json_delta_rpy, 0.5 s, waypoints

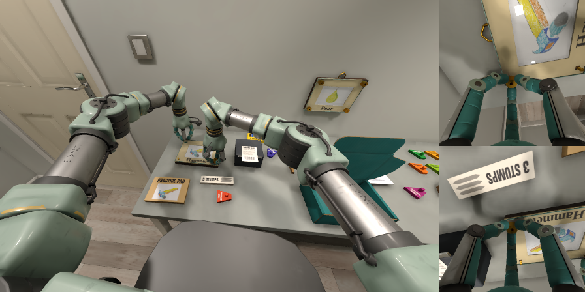R 538 110 42, 0 0 -100, 60 80 0, 14, tips 0 -14 146, 13 8 146, -14 8 147. L 651 289 41, 0 0 -100, -92 -39 0, 14, tips 0 14 146, 13 -7 146, -14 -8 146. Base. Camera 110 17 523, 73 13 -67, 17 -98 0

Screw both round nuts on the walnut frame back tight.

{"right": {"position": {"x": -0.8, "y": -0.2, "z": 1.2}, "rotation": {"roll": -0.1, "pitch": 0.1, "yaw": 2.7}, "grip": 0.12, "thumb": {"thumb_x": 0.0, "thumb_y": -2.3, "thumb_z": -0.1}, "index": {"index_x": 2.1, "index_y": 1.0, "index_z": 0.0}, "middle": {"middle_x": -2.5, "middle_y": 1.2, "middle_z": 0.1}}, "left": {"position": {"x": 0.2, "y": 0.5, "z": 0.3}, "rotation": {"roll": 0.0, "pitch": -0.4, "yaw": 2.7}, "grip": 0.12, "thumb": {"thumb_x": 0.0, "thumb_y": 2.5, "thumb_z": 0.4}, "index": {"index_x": 2.2, "index_y": -1.1, "index_z": 0.2}, "middle": {"middle_x": -2.4, "middle_y": -1.0, "middle_z": 0.3}}, "base": {"forward": 0.0, "left": 0.2, "turn_left": 0.0}}
